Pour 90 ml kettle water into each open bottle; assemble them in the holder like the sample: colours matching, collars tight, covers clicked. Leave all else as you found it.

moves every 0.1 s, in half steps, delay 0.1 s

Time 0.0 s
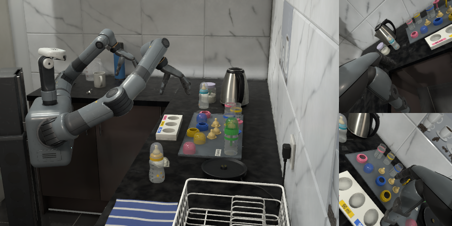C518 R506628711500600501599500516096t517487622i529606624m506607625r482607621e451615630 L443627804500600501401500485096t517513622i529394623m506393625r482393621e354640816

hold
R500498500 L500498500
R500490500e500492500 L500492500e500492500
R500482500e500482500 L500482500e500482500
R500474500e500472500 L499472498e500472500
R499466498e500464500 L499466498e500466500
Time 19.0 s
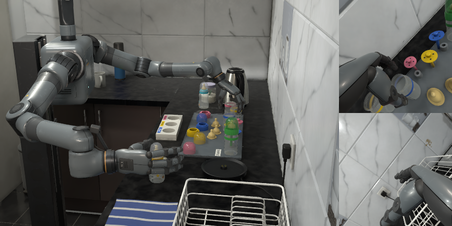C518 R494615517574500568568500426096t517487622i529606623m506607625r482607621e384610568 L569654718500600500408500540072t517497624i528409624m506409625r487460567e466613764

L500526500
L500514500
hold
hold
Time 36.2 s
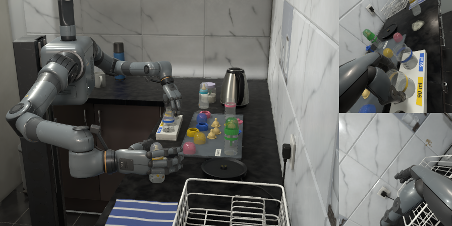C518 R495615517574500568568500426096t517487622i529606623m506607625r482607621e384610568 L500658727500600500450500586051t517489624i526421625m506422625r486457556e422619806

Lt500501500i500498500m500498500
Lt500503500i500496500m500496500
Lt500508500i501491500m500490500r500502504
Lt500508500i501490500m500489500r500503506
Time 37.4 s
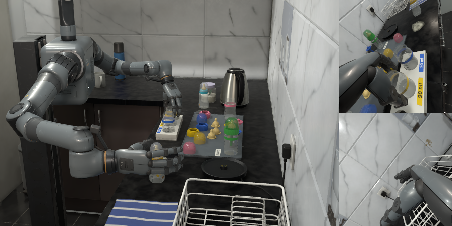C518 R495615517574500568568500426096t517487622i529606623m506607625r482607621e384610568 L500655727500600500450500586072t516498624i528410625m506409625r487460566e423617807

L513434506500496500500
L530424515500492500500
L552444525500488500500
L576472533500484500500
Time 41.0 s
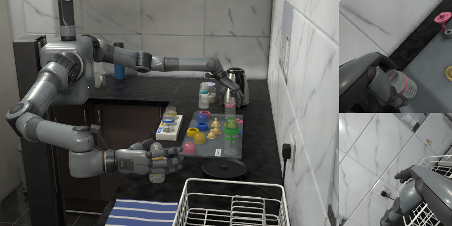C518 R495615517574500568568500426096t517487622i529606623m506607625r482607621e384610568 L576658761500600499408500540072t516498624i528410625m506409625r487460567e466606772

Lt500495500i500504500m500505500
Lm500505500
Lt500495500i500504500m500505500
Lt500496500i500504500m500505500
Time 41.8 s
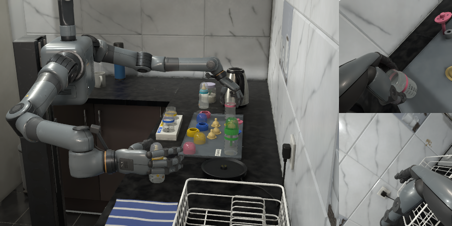C518 R495615517574500568568500426096t517487622i529606623m506607625r482607621e384610568 L576658761500600499408500540053t517489624i527418625m506420625r487460567e466606772

Lt500501500i500505500m500500499
Lt500499500i500501500m500501500
Lt501491499i500502499m500504499r500500499
Lt501483498i500505499m500508498r500500497
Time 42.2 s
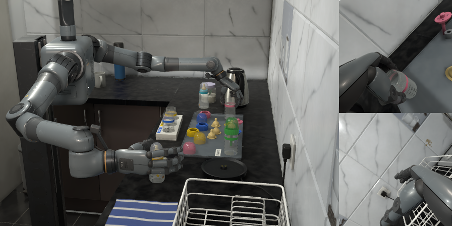C518 R495615517574500568568500426096t517487622i529606623m506607625r482607621e384610568 L576658761500600499408500540052t517490624i526421625m506421625r487460567e466606772

Lt501480498i499508499m500509498
L500498500i499509499m500509498r500500497
L500490500t501481498i499510499m500511498r500500497
L500480500r500500497
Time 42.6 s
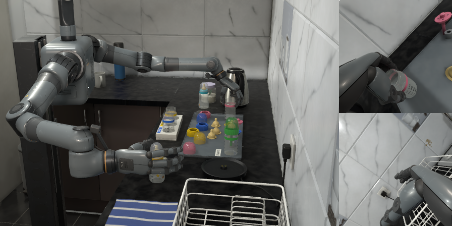C518 R495615517574500568568500426096t517487622i529606623m506607625r482607621e384610568 L576657761500600499408500540048t516487624i526421624m506422624r487460563e466606772

L498462501t502481497r500500497
L493448500500502500500
L469440495500506500500r500499497e476496549
L443444490500512500500
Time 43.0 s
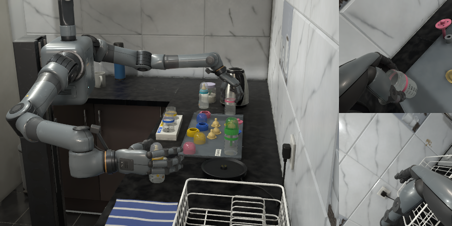C518 R495615517574500568568500426096t517487622i529606623m506607625r482607621e384610568 L575648761501600500409501541048t516487624i526422625m506422625r487460560e464605778

L418466489501516502500
L406486487501518502500r500499499
L403500486498518501500
L403504486498518501500
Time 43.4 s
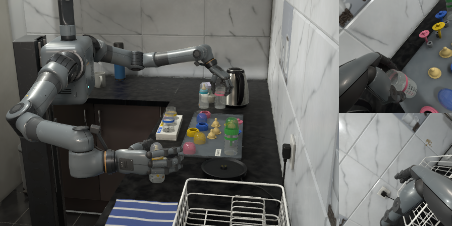C518 R494615517574500568568500426096t517487622i529606623m506607625r482607621e384610568 L555642758501600500415501553048t516487624i526422625m506422625r487458557e450610793

L402506485499520503500
L402504485499520503500
L404502484498520501500e434500545
L402504485498520501500e431494544
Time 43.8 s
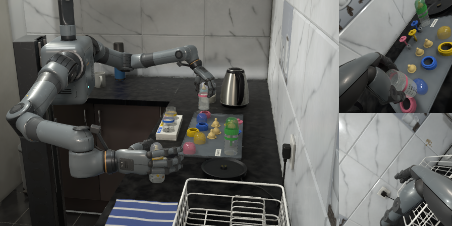C518 R495615517574500568568500426096t517487622i529606623m506607625r482607621e384610568 L537643754501600501422500563048t516487624i526422625m506422625r487458557e435612803

L402504485498518501500
L402504485499518503500
L402510485499520503500
L410516487498518501500
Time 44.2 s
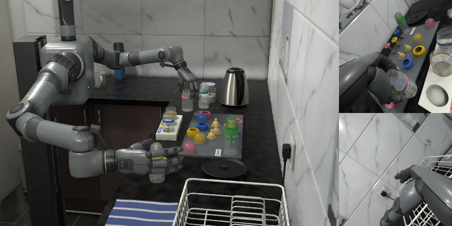C518 R494615517574500568568500426096t517487622i529606623m506607625r482607621e384610568 L516644751501600500432500573048t516487624i526422625m506422625r487458557e420610811

L435528490498512501500
L464534494499508503500
L485524498
L497510499
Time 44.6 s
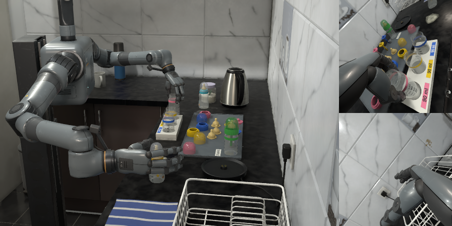C518 R494615517574500568568500426096t517487622i529606623m506607625r482607621e384610568 L503649749500600500438500579048t516487624i526422625m506422625r487458557e413610813

hold
hold
hold
L501504502
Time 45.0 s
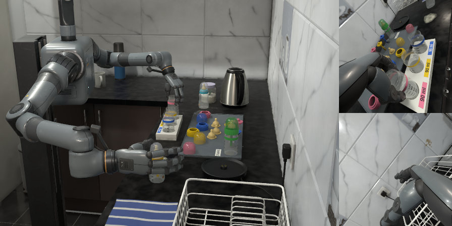C518 R494615517574500568568500426096t517487622i529606623m506607625r482607621e384610568 L503650749500600500438500579048t516487624i526422625m506422625r487458557e413610813

L502510503
L502510503
L501508502
L500508500
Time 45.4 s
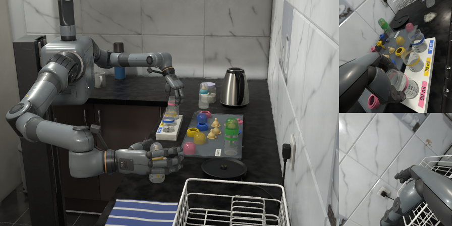C518 R495615517574500568568500426096t517487622i529606623m506607625r482607621e384610568 L504652749500600500438500579048t516487624i526422625m506422625r487458557e413611813

L499508498
L500508500
L500510500
L500512500
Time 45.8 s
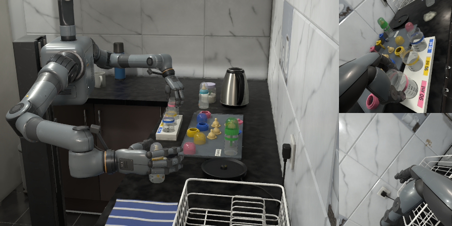C518 R494615517574500568568500426096t517487622i529606623m506607625r482607621e384610568 L504654749500600500438500579048t516487624i526422625m506422625r487458557e413611812

L500512500
L500510500
L498510501
L498512501
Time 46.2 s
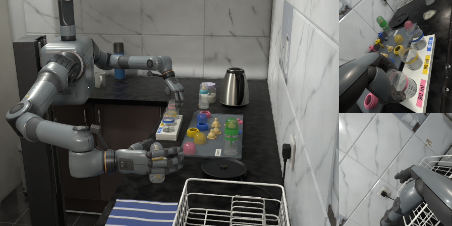C518 R495615517574500568568500426096t517487622i529606623m506607625r482607621e384610568 L504656749500600500438500579048t516487624i526422625m506422625r487458557e412612812

L500512500
L500508500
hold
hold
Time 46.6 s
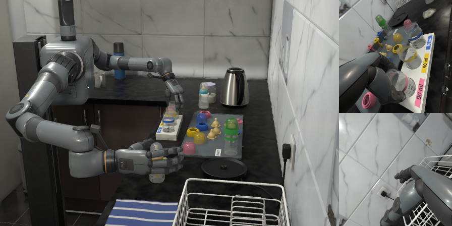C518 R494615517574500568568500426096t517487622i529606623m506607625r482607621e384610568 L504658749500600500438500579048t516487624i526422625m506422625r487458557e412613812

hold
hold
Lt502482497i499508499m500510497r500499499
Lt501492499i500504500m500504499
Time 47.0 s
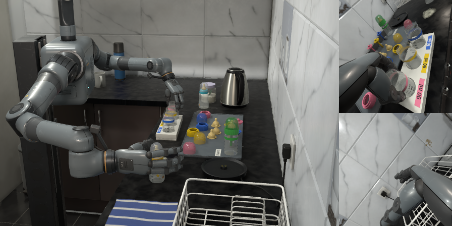C518 R494615517574500568568500426096t517487622i529606623m506607625r482607621e384610568 L504658749500600500438500579048t517487624i526422625m506422625r486458557e412613812

Lt500501500i500499500m500499500r500501500
Lr500501501
Lt500501500i500498500m500498500
Lt500502500i500498500m500498500
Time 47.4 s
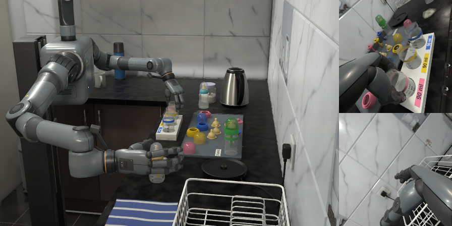C518 R494615517574500568568500426096t517487622i529606623m506607625r482607621e384610568 L504658749500600500438500579052t516489624i527420625m506421625r487458557e412613812

Lt500504500i500496500m500496500
Lt500508500i501492500m500491500r500501504
Lt500505500r500502506
Lr500502506
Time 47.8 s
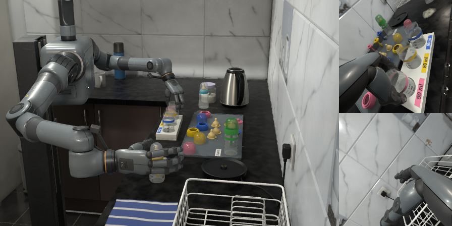C518 R495615517574500568568500426096t517487622i529606623m506607625r482607621e384610568 L504658749500600500438500579064t516495624i527414625m506414625r487459560e412613812

Lr500500505
L500490500
L500476500r500500502
L500458500
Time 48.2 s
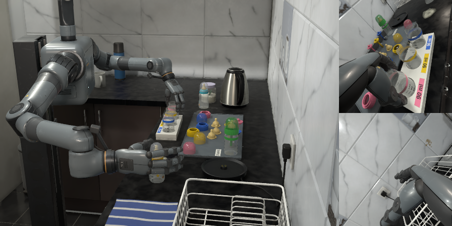C518 R495615517574500568568500426096t517487622i529606623m506607625r482607621e384610568 L504657749500600500438500579068t516496623i527412625m506411625r487460566e412612812

L502446499499498498500r500500501
L502440496493490497500
L502442492484480496500
L503452489478474495500
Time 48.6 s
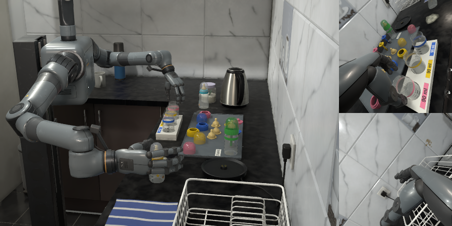C518 R495615517574500568568500426096t517487622i529606623m506607625r482607621e384610568 L504645748502600496434504575068t516496623i527412625m506411625r487460567e411609813

L504466488478472495500
L503476486478472495500
L504480488478470495500
L504482488480470494500
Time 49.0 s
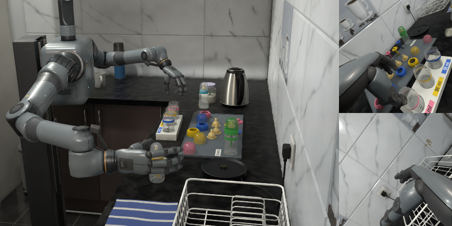C518 R494615517574500568568500426096t517487622i529606623m506607625r482607621e384610568 L505638745508598481420518558068t516496623i527412625m506411625r487460567e405612813

L503482486480472494500
L503482486478472495500
L503482486478472495500
L502484487482476494500
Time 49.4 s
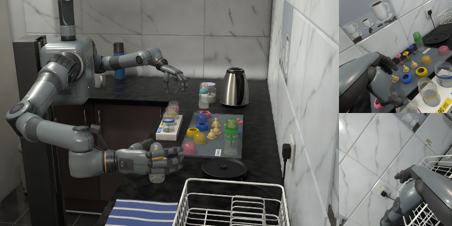C518 R494615517574500568568500426096t517487622i529606623m506607625r482607621e384610568 L506633741519592466410531532068t516496623i527412625m506411625r487460567e400620810

L501490490487482494500
L501494495491490496500
L500498500497496499500
hold
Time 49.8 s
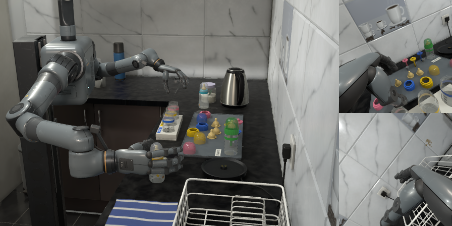C518 R494615517574500568568500426096t517487622i529606623m506607625r482607621e384610568 L507631740525589462409535522068t516496623i527412625m506411625r487460567e398625807

hold
hold
B500500503
B500500509
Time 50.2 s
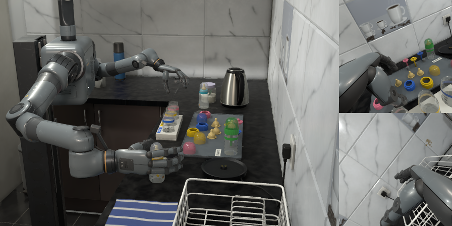C518 R495615517574500568568500426096t517487622i529606623m506607625r482607621e384610568 L507631740525589463409535522068t516496623i527412625m506411625r487460567e398625807

L500500500 B500500519
B500500529
R502500503 B500500538
R503500505 L499500503 B500500545
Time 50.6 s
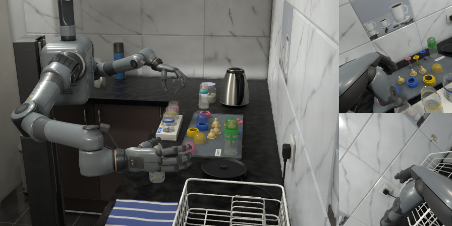C518 R505615524569500572572500431096t517487622i529606623m506607625r482607621e393610569 L503631747527589464408535517068t516496623i527412625m506411625r487460567e389625808

L499500503 B500500552
R501498502 B500500558
B500500564
R501498502 L498500501 B500500570
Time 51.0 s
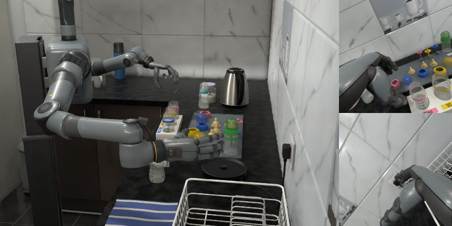C518 R530615546557500582582500443096t517487622i529606623m506607625r482607621e413610572 L493631766532589469406535502068t516496623i527412625m506411625r487460567e369625807

B500500575
R501500502 L499500503 B500500578
R501500502 B500500581
B500500583
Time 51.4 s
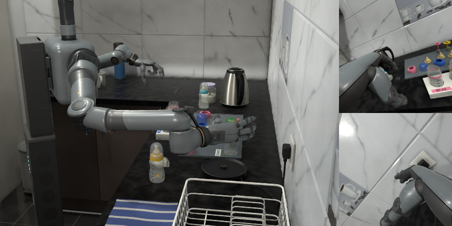C518 R559615583537500593593500463096t517487622i529606623m506607625r482607621e440610582 L473631789539589477408535481068t516496623i527412625m506411625r487460567e343625801

B499500584
B499500583
B500500582
B500500581
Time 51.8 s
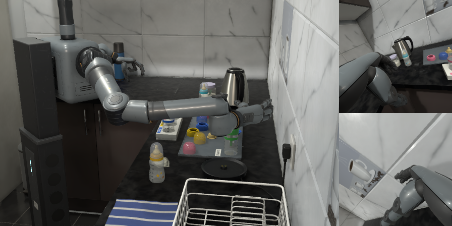C518 R580615630513500599599500487096t517487622i529606623m506607625r482607621e464610600 L445631808543589487416535459068t516496623i527412625m506411625r487460567e316625788

B500500578
B499500573
B499500567
B500500562
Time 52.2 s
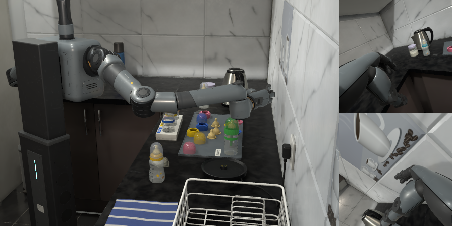C518 R588615676490500600600500510096t517487622i529606623m506607625r482607621e482610620 L417631820545589497427535441068t516496623i527412625m506411625r487460567e296625771

B500500555
R501500497 L502500499 B500500548
B500500541
L502500499 B500500532
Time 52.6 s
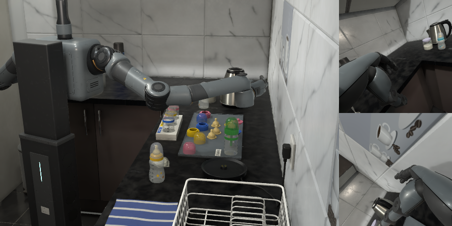C518 R588615709474500597597500526096t517487622i529606623m506607625r482607621e491610636 L396631823545589504438535430068t516496623i527412625m506411625r487460567e285625757

B500500523
R501500497 B500500515
R501500495 L502500499
B507500504
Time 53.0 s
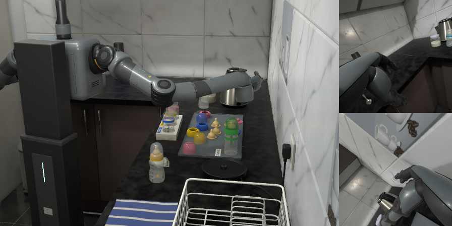C518 R586615722468500595595500532096t517487622i529606623m506607625r482607621e494610641 L387631824544589507443535426068t516496623i527412625m506411625r487460567e282625752

L502498499 B520500508
B536501515
B548501519
B555501521
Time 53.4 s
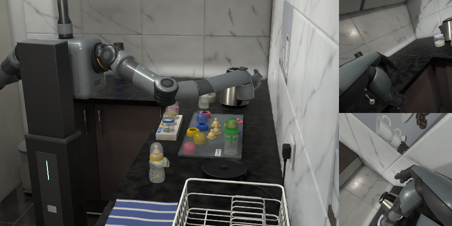C518 R589615742464500593593500536096t517487622i529606623m506607625r482607621e501610659 L387631836544589510446535424068t516496623i527412625m506411625r487460567e285625760

R502502511 L500504507 B557501521
R498500501 B553501521
B545501519
R498498492 L500498496 B532500513
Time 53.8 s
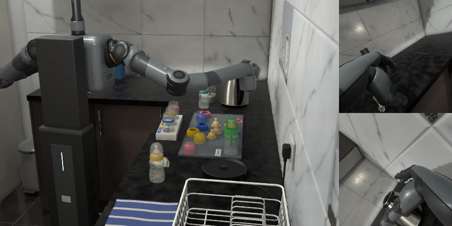C518 R593616775459500591591500541096t517487622i529606623m506607625r482607621e511610688 L386631857543589512450534420068t516496623i527412625m506411625r487460567e288625775

B517500506
hold
hold
L498496492
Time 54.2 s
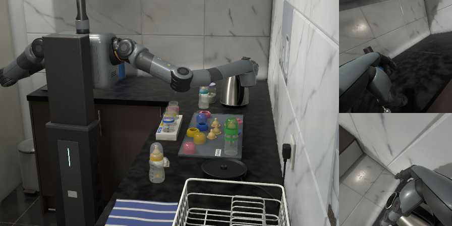C518 R594616784457500590590500543096t517487622i529606623m506607625r482607621e512610693 L386631863543589512451534420068t516496623i527412625m506411625r487460567e289625779

hold
hold
hold
hold
